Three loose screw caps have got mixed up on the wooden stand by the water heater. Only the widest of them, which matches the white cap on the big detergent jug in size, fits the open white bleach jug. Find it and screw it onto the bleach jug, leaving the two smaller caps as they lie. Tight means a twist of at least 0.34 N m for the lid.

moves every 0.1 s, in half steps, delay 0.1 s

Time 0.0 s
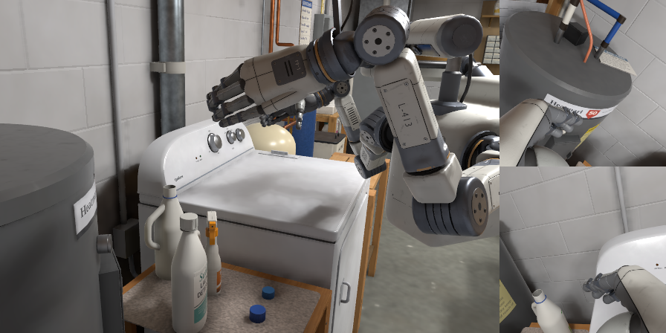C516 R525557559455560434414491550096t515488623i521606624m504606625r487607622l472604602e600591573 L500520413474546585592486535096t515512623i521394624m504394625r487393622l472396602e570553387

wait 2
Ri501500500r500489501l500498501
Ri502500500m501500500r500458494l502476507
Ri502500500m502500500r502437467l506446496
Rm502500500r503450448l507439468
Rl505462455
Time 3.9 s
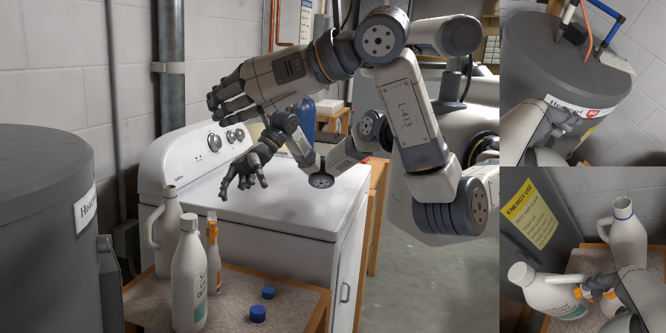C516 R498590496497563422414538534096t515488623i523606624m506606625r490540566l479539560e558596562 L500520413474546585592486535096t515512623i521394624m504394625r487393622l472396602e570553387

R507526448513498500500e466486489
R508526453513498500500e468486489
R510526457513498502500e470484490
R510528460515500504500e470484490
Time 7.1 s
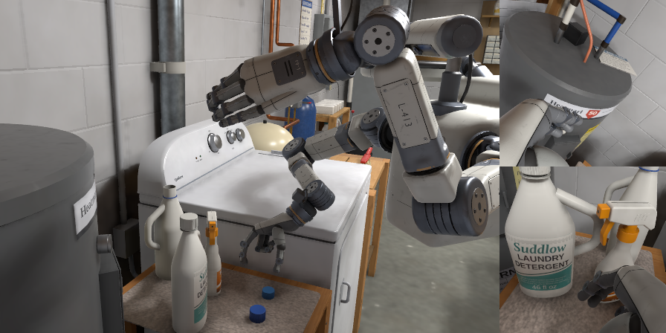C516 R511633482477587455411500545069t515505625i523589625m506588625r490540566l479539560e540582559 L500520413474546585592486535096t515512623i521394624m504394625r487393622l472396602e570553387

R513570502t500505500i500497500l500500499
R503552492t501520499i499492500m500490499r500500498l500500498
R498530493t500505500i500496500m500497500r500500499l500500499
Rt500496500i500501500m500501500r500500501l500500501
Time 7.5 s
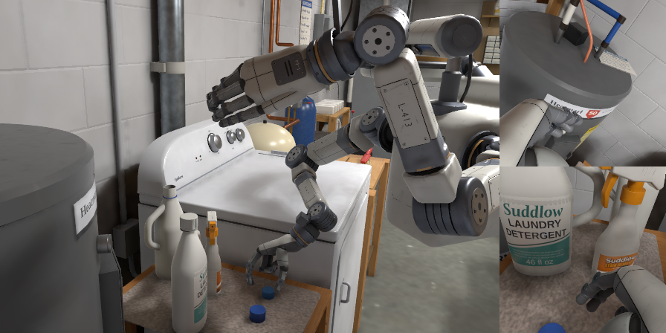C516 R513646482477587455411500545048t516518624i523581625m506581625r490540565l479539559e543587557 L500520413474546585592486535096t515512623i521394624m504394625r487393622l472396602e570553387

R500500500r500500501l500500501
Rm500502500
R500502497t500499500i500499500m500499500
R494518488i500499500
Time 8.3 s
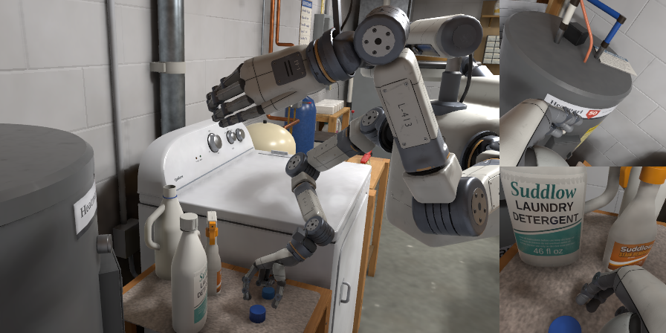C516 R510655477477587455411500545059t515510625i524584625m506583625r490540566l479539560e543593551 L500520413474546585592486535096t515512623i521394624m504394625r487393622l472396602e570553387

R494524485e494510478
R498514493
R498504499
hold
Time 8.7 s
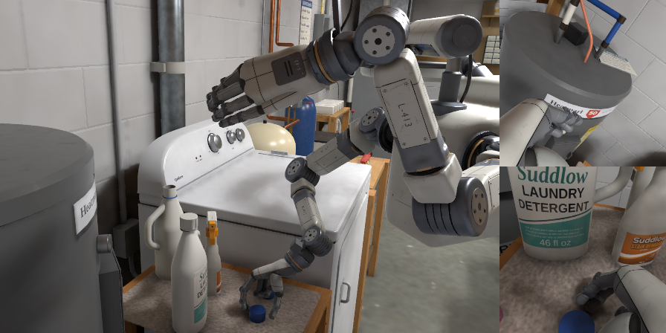C516 R509659475477587455411500545059t515510625i524584625m506583625r490540566l479539560e543594548 L500520413474546585592486535096t515512623i521394624m504394625r487393622l472396602e570553387

hold
Rt500512500i500488500m500488500
hold
Rt500511500i500488500m500488500
Rt500510500i500487500m500488500
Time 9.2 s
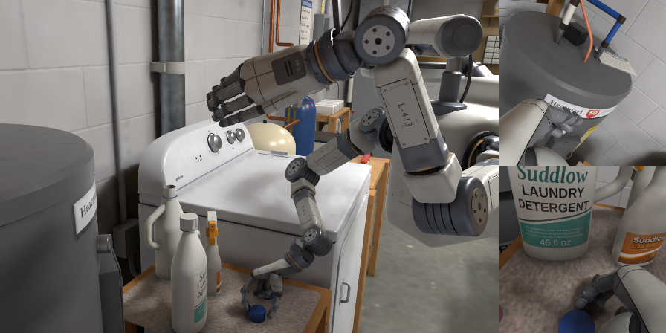C516 R509659475477587455411500545038t515520625i524573626m506573625r490540566l479539560e543594548 L500520413474546585592486535096t515512623i521394624m504394625r487393622l472396602e570553387

Rt500498500i500490500m500494500
Rt501516496i499494498m500494497r500500499l500500499
Rt503536488i498489495m500489494r500500497l501500497
Rt505549479i497483493m499483492
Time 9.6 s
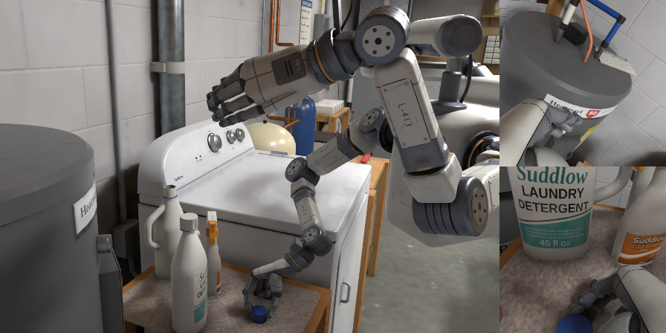C516 R509658475477587455411500545033t515520625i524568626m506568625r490540565l478539559e543594548 L500520413474546585592486535096t515512623i521394624m504394625r487393622l472396602e570553387

Rt505544481i497480493m499481492r500500497l501501497
Rt504541482i497477492m499478491r500500497l501500497
R500482500501502498500t503533488i498480494m500482493r500500497l500500498
R500450503t503531489i499481495m500483494r500500497l500500498
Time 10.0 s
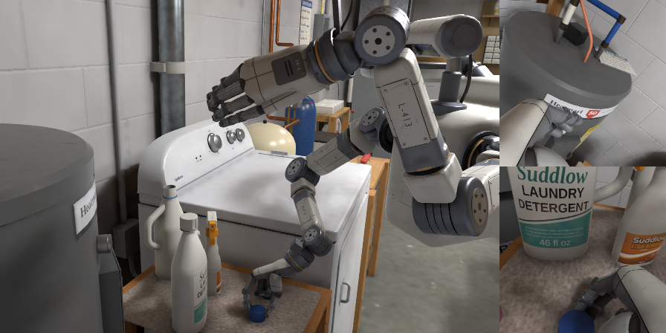C516 R509658475478587456411500545031t515523624i523570625m506569625r490540561l479539555e542594548 L500520413474546585592486535096t515512623i521394624m504394625r487393622l472396602e570553387

R500420507500502500500t503532489r500500497l500500498
R498404513500504500500i498482495l500501498e486464525
R498398519500504500500t503537486i497480494m499481493r500501498l500501498e485456526
R496396525500504500500t504541483i497478493m499480492e487452530
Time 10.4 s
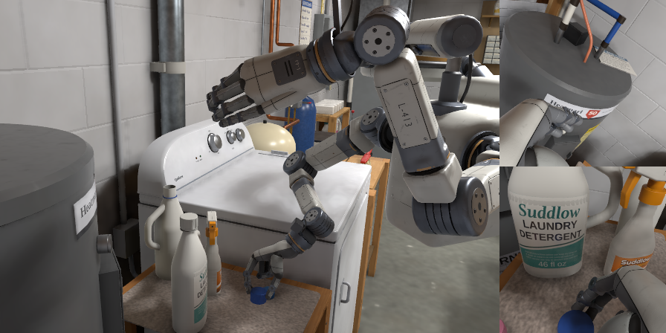C516 R509640477477587456412500547032t516523624i524569626m506569625r491540558l479540553e540586554 L500520413474546585592486535096t515512623i521394624m504394625r487393622l472396602e570553387

R493402532t505544480i497476491m499478490l500501499e493452532
R488406539500504500500r499501499l500501499e497448538
R485408544e504442541
R478410549500504500500r499501499e512436547
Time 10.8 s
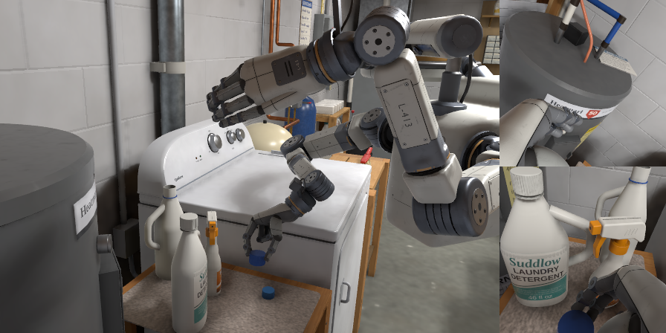C516 R508619485476587457413501550031t516523624i525569625m505568625r490541557l478541551e539575562 L500520413474546585592486535096t515512623i521394624m504394625r487393622l472396602e570553387

R472416554t504541482i496477492m501480491r500501499
R464422558500504500500t503538485i497479493m501482492r500502499
R456430562499504502500t502532489i497482495m501485494
R448438566499504502500
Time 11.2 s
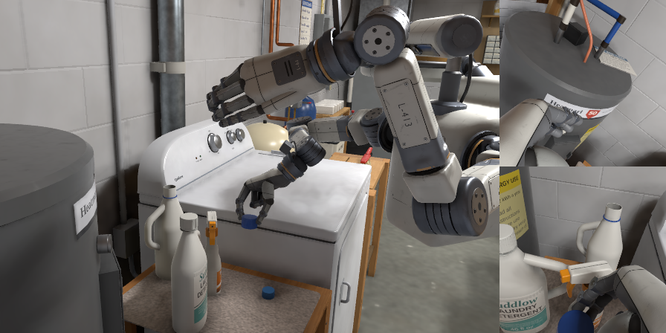C516 R502603495475587457415501552031t516523624i524569625m506568625r490542556l478542551e543564570 L500520413474546585592486535096t515512623i521394624m504394625r487393622l472396602e570553387

R441446568502504501500
R434452568
R428462566500504500500
R422470567499504502500
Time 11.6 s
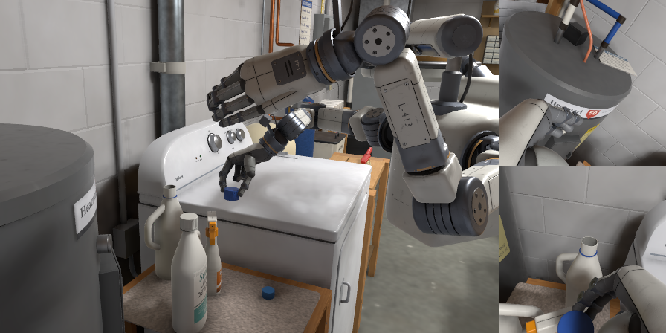C516 R487590511473587458416500554032t515522624i523569626m506568625r490543556l478542551e554553579 L500520413474546585592486535096t515512623i521394624m504394625r487393622l472396602e570553387

R422480564t503535487i498481494m499483493
R418486563500504500500i498482495m499484494
R417492560500504500500t503537486i498480494m499482493
R422498551t504541483i497478493m500480492
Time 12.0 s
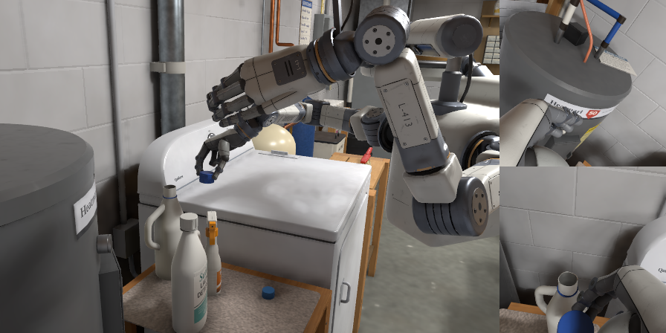C516 R470586525473587458417501556031t516523624i524569626m506568625r490543556l478542551e553554578 L500520413474546585592486536096t515512623i521394624m504394625r487393622l472396602e570553387

R432500544500502503500t504545480i497476491m500478491
R444502535
R463504522m498478490
R483504510t506545480
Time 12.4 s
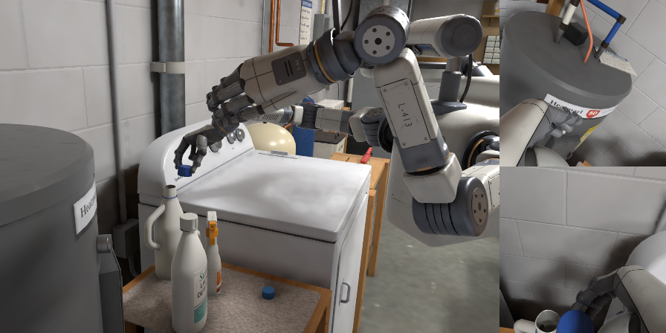C516 R456586534472587459418500557031t514523624i526568625m507569625r490543556l478542551e548556575 L500520413474546585592486536096t515512623i521394624m504394625r487393622l472396602e570553387

Rt507542482i495478493m499480491
Rt506535487i496482494m500484493
R501500498500502500500t506533489i497483495m500485494
hold
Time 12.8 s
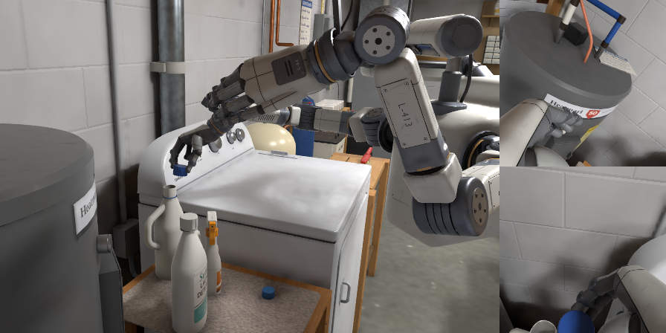C516 R455586535471587459418500557031t515523624i524569625m506568625r490543556l478542551e548556575 L500520413474546585592486535096t515512623i521394624m504394625r487393622l472396602e570553387

Rt504533488
R489506494497498498500
R467514488488494493500
R459520484479490492500e466510475
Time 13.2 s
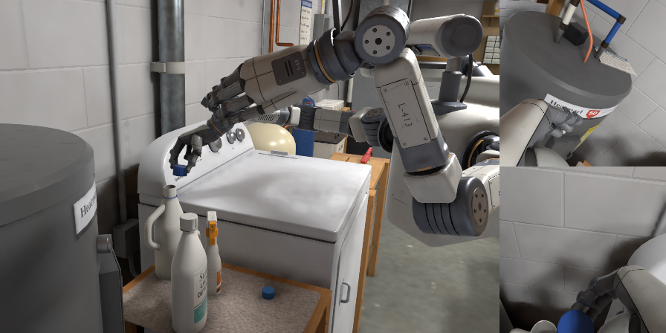C516 R453587534473586457418502557031t515523624i524569626m506568625r490543556l478542551e545558573 L500520413474546585592486535096t515512623i521394624m504394625r487393622l472396602e570553387

R468524483477490490500e476506479
R484520485483492492500t504537486i497480493m500483493
R496516485492496497500t504536486
R501510486t503533488i497482494m500485494
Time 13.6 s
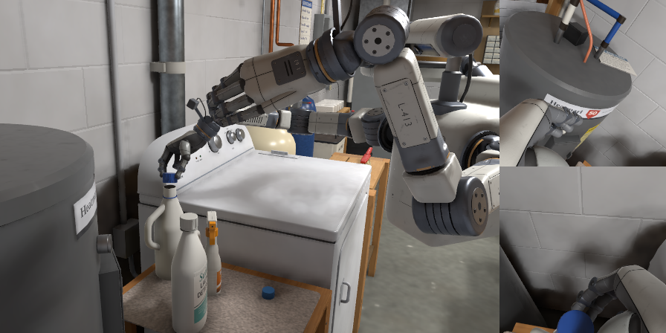C516 R448591530482581444415515550031t515523624i525569625m506568625r490543556l478542551e542559569 L500520413474546585592486535096t515512623i521394624m504394625r487393622l472396602e570553387

R502506487
R501502488502494501500
R500502490504480505500
R499500494508472509500
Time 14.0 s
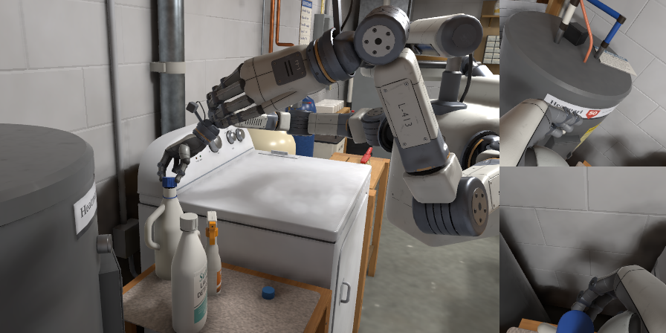C516 R448592527483581444413514547031t515522624i524569625m506568625r490543556l478542551e541560569 L500520413474546585592486535096t515512623i521394624m504394625r487393622l472396602e570553387

R499502494511470508500
R498500496511468508500
R498502496512468507500
R498502496512468507500
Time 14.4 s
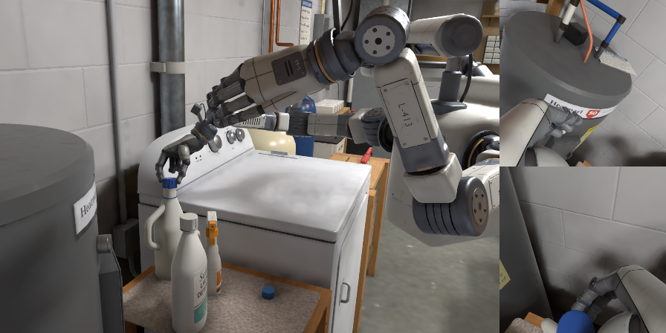C516 R448593527491585447404506526031t515522624i524569625m506568625r490543556l478542551e540560568 L500520413474546585592486535096t515512623i521394624m504394625r487393622l472396602e570553387

R499500494514468505500
R498500496514468505500
R497502498511466506500
R497502500508470503500
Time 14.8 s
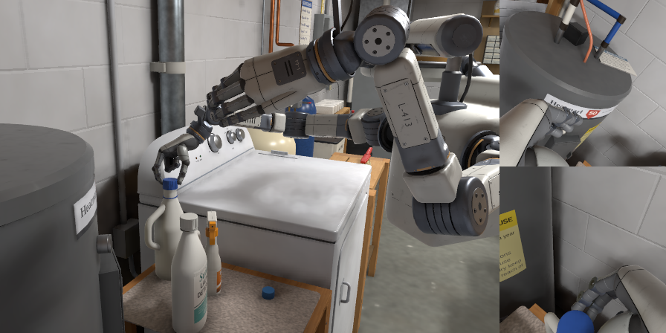C516 R448593526500589455400501502031t515522624i524569625m506568625r490543556l478542551e537561565 L500520413474546585592486535096t515512623i521394624m504394625r487393622l472396602e570553387

R499502502506474502500
R500504500504482501500
R499506502503492500500
R499506502
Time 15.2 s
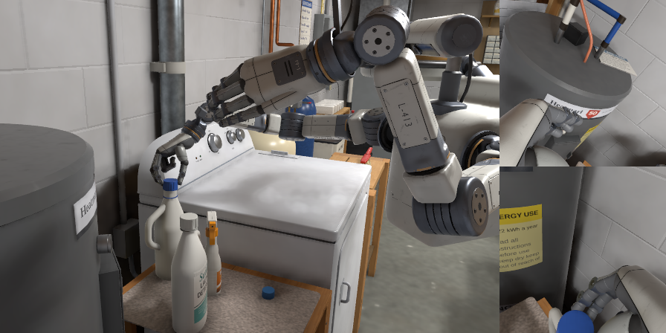C516 R448594526506591459401500485031t515522624i524569625m506568625r490543556l478542551e534561561 L500520413474546585592486535096t515512623i521394624m504394625r487393622l472396602e570553387

hold
R502502501500500500500
hold
hold
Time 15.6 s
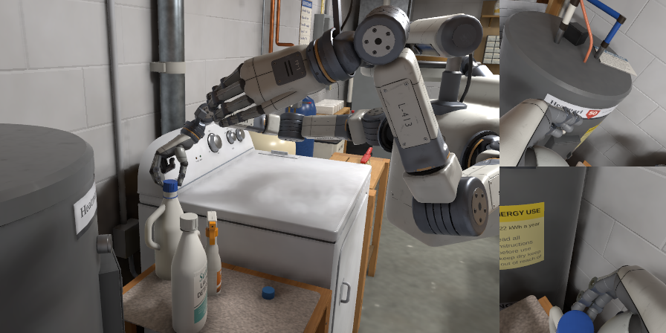C516 R448595526507591459401500485031t515522624i524569625m506568625r490543556l478542551e535561562 L500520413474546585592486535096t515512623i521394624m504394625r487393622l472396602e570553387

R500508500
R500518500
R500522500
R500520500500504500500
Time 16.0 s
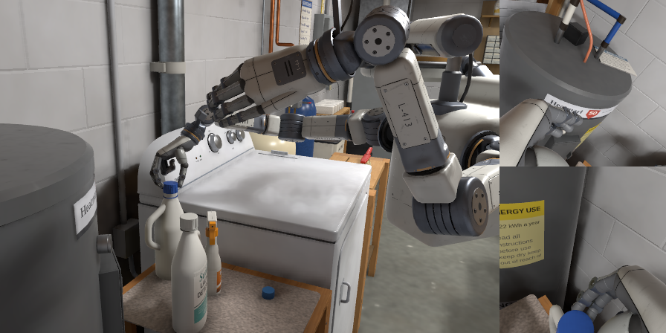C516 R448597526507591459401500485031t515522624i524569625m506568625r490543556l478542551e535562561 L500520413474546585592486535096t515512623i521394624m504394625r487393622l472396602e570553387

R502516501501522498500t504535487i497480494m500484494
R506516502502542497500t504539485i497478493m500482493
R507516500502552497500t504543482i496476492m499480492
R507516498501556498500t504545480i496475491m499479491
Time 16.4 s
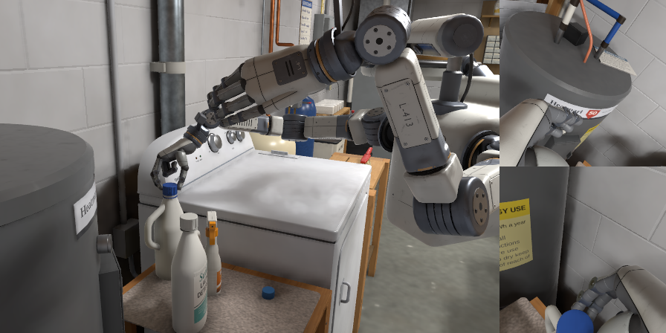C516 R448597527497591458400500506031t517523624i524569625m507568625r490543556l478542551e539562566 L500520413474546585592486535096t515512623i521394624m504394625r487393622l472396602e570553387

R507518498500556497500
R507518498501556496500t503544480
R505518496501556496500
R505518496501556496500e483504482
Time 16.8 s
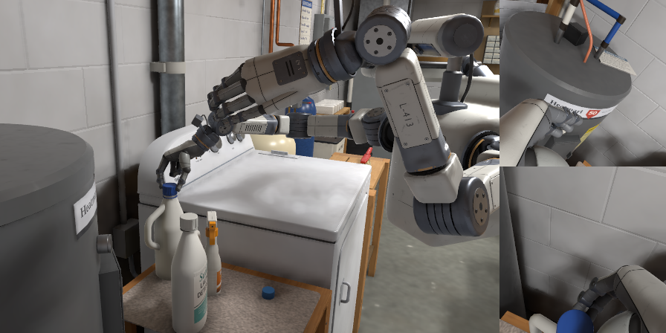C516 R449597526480591463411499546031t517523624i523569625m506568625r490543556l478542551e539562567 L500520413474546585592486535096t515512623i521394624m504394625r487393622l472396602e570553387

R504518498501554496500e476504475
R502518497501556496500
R502520497501556496500
R502520497501556496500
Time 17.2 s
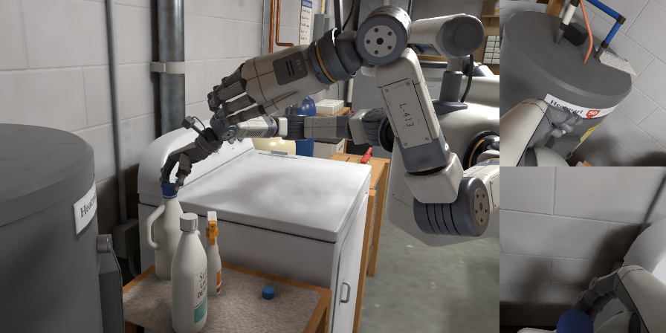C516 R449597526467590473436500577031t516523624i523569625m506568625r490543556l478542551e534563560 L500520413474546585592486535096t515512623i521394624m504394625r487393622l472396602e570553387

R502520497501556496500
R501520498501556496500
R500520497501558496500
R500522497501558496500
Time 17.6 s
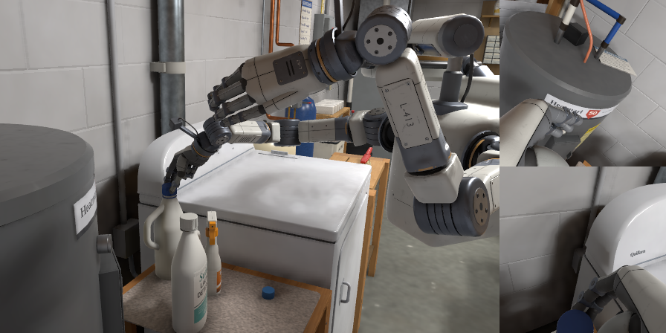C516 R449597526459590488472500596031t517523624i523569625m506568625r490543556l478542551e527565548 L500520413474546585592486536096t515512623i521394624m504394625r487393622l472396602e570553387

R500522497501556496500
R500522497501552496500
R500522500500534497500
hold
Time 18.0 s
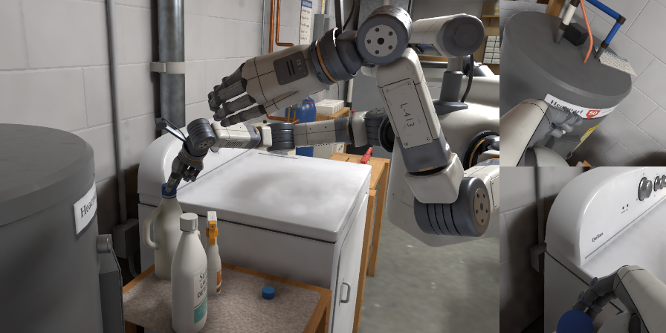C516 R449597525457590504510500600031t517522624i523569625m506568625r490543556l478542551e522564535 L500520413474546585592486535096t515512623i521394624m504394625r487393622l472396602e570553387

hold
R498516503t502535488i498482495m499484494
R499512502t500513498i499494499m500494499
R500508503t500499500i500501500m500501500
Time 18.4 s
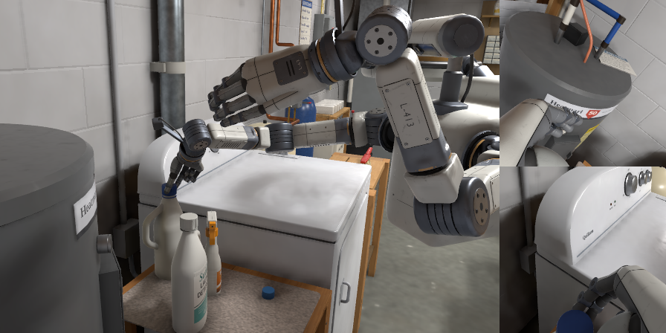C516 R449596525457590505512500599031t517522624i523569625m506568625r490543556l478542551e522564534 L500520413474546585592486535096t515512623i521394624m504394625r487393622l472396602e570553387

R499506504500500497500t500497500i500503500m501503500e497494500
R499506502500496497500t499496499i500505500m500505500e503492510
R500502503500488500500t498490499i500513500m500514500r500498504l500500503e506500522
R502498504500472510500t498491499i500508500m500510500r500499504l500499503
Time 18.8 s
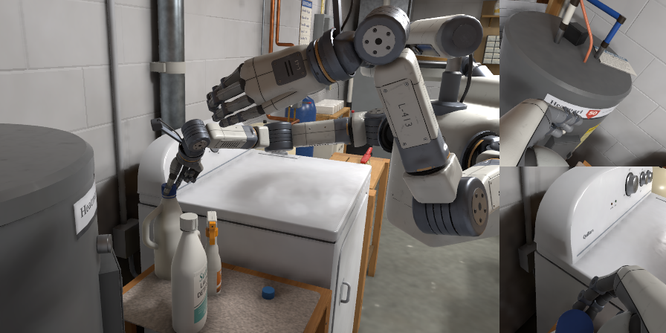C516 R449597526459591504510500600041t517517624i524573625m506572625r490543556l478542551e522564537 L500520413474546585592486535096t515512623i521394624m504394625r487393622l472396602e570553387

R502498507500458520500t498496500m500506500r500498507l501498506
R502500507498444516500t499501501r500499504l500499503
R501500506498436506500r500500503l500500503
R499498504500432500500t500502500r500500502l500500502
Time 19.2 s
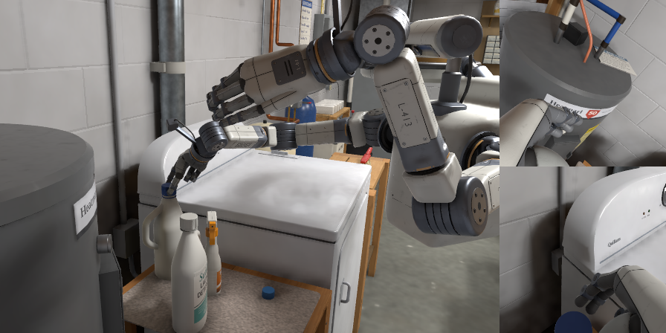C516 R449597526451587488475500597054t515511624i524580625m506580625r490541563l478540556e530565554 L500520413474546585593486535096t515512623i521394624m504394625r487393622l472396602e570553387

R499498504500432500500r500500502e547480568
R498500506499432502500r500500502
R496500505497432500500r500500502l501500501
R495500504498432499500
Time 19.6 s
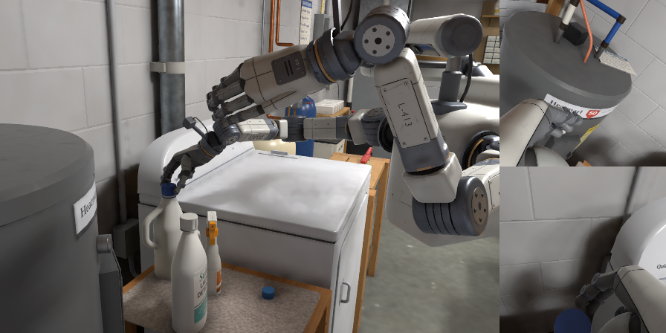C516 R449597527464587466431500573053t515513624i524580625m506580625r490541565l478540558e540562567 L500520413474546585592486535096t515512623i521394624m504394625r487393622l472396602e570553387

R494498505500430500500r500499501
R494498505500434503500l500499501
R495496504500438503500
R495498504499438502500
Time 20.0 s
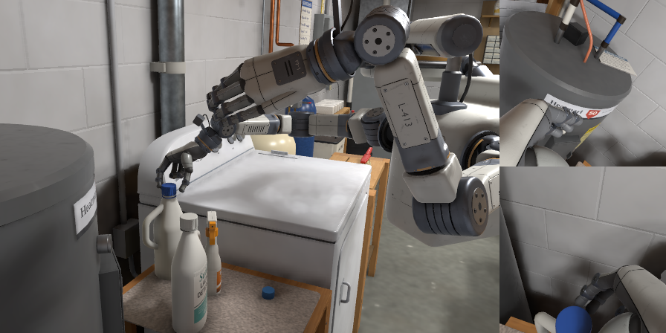C516 R449597527485587453405501531053t515513624i524580625m506580625r490540566l479539560e542560569 L500520413474546585592486535096t515512623i521394624m504394625r487393622l472396602e570553387

R494498501499436502500
R497500498500452503500
R498500496500476503500
hold
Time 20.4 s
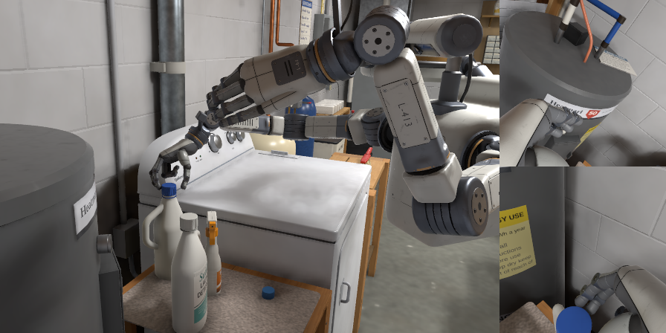C516 R449597527504587450400500493053t515513624i524580625m506580625r490540566l479539560e537562564 L500520413474546585592486535096t515512623i521394624m504394625r487393622l472396602e570553387

hold
Rt500501500i500499500m500499500
R500502497t500512500i500488500m500489500
R496500495m500489500
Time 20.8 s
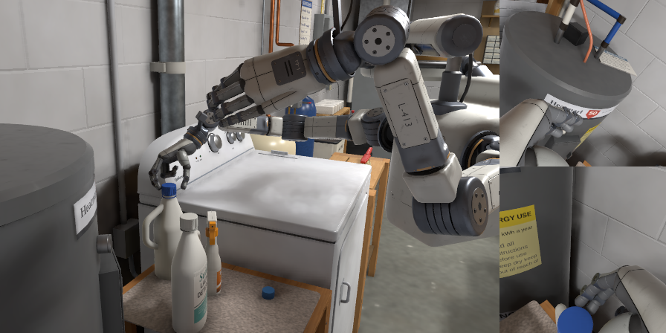C516 R449597527504587450400500492047t515516624i524577626m506577625r490540566l479539560e537562564 L500520413474546585592486535096t515512623i521394624m504394625r487393622l472396602e570553387

Rt500511500m500489500
Rt500503500i500504499m500489500
Rt501507499i499494499m500498499r500500499l500500499
R500502500t502525492i498485496m500491495r500500497l501501498
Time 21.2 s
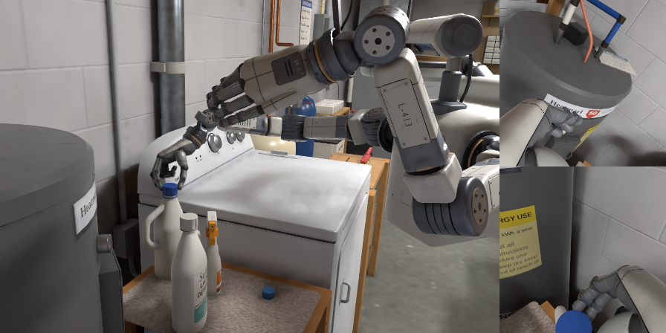C516 R448597526504587450400500492035t515521625i524572625m506569626r490540566l479539560e537562564 L500520413474546585592486535096t515512623i521394624m504394625r487393622l472396602e570553387

R500508500t503533488i498481495m499487493l501500497
R500512500500504500500t503531489r500500497l501501497
R503514500501522498500t503533488i498480495m499484495r500500497
R506516499502544497500t504537485i498478493m500482493r500500497l500500498
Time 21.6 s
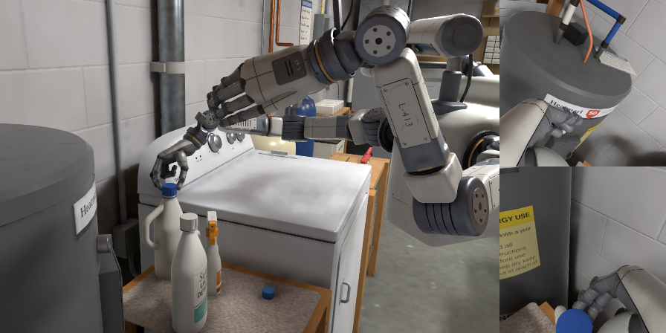C516 R448597527502587450400499496031t515524624i524571625m506569624r490540563l479540556e537563564 L500520413474546585592486535096t515512623i521394624m504394625r487393622l472396602e570553387

R507516498500552497500t504541482i497475492m500480492r500500497l500500498
R506518495500554497500t505543481i497475492r500500497l500500498
R506518495501554496500l500501498
R506518495502556497500m499479491r500501497l500501498
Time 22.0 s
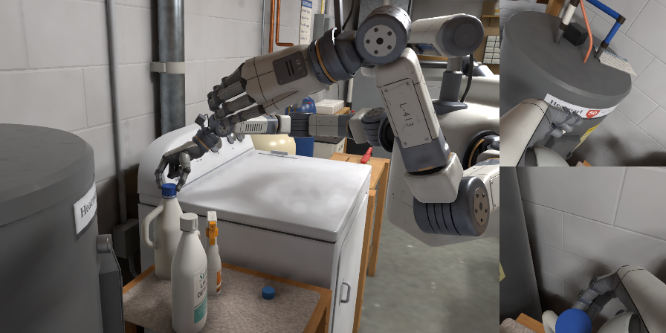C516 R448597526481586453407500538030t515524624i525570625m507569625r490540559l479540554e542561569 L500520413474546585593486535096t515512623i521394624m504394625r487393622l472396602e570553387

R504518495502556497500e487504488
R502518494500556497500e478506479
R502518494500556497500t505543480r499501499l500501499
R501518496502556497500
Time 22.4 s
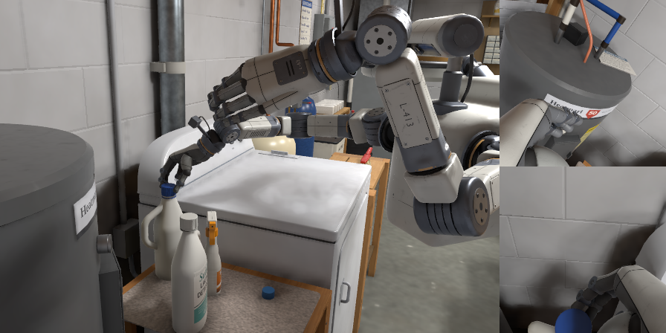C516 R449597526463586464431500572030t515524624i525570625m507569625r490541557l478541552e539561566 L500520413474546585592486535096t515512623i521394624m504394625r487393622l472396602e570553387

R501518496502556497500
R501520496502556497500r500502499l500500499
R499520494501556496500
R499520494501558496500
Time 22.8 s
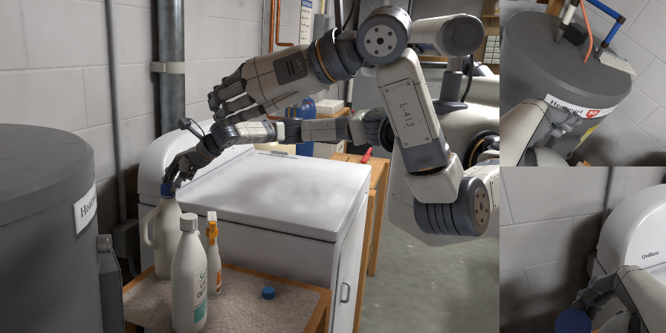C516 R449597525452586482465500594030t515524624i525570625m507569625r490543556l478542551e531565555 L500520413474546585592486536096t515512623i521394624m504394625r487393622l472396602e570553387

R498522496501556496500
R498522496501556496500
R498522496501556496500e469500422
R496522495501552496500e473492422
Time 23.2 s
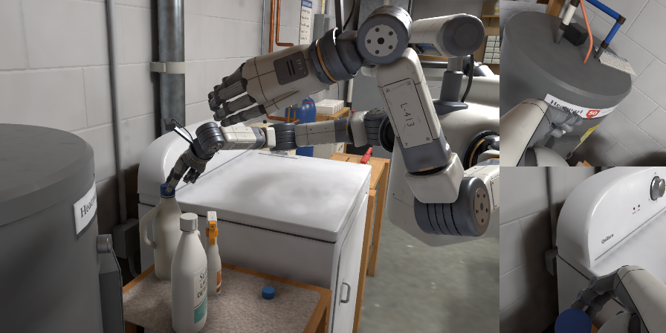C516 R448597525449586502505501600030t515524624i525570625m507569625r490543556l478542551e524565540 L500520413474546585592486536096t515512623i521394624m504394625r487393622l472396602e570553387

R498522496501534496500e485498446
hold
hold
hold
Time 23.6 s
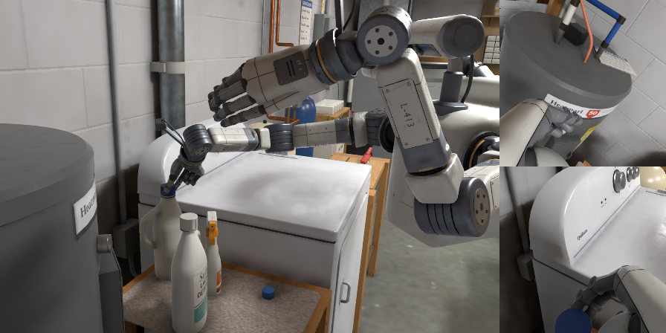C516 R449597525450586510520501598030t515524624i525570625m507569625r490543556l478542551e522564534 L500520413474546585592486535096t515512623i521394624m504394625r487393622l472396602e570553387

R498518503t503533487i496481494m499484494
R498512503t501512498i499493499m499494499
R498508503t500499500i500501500m500501500
R496506502t500497500i501503500m500503500
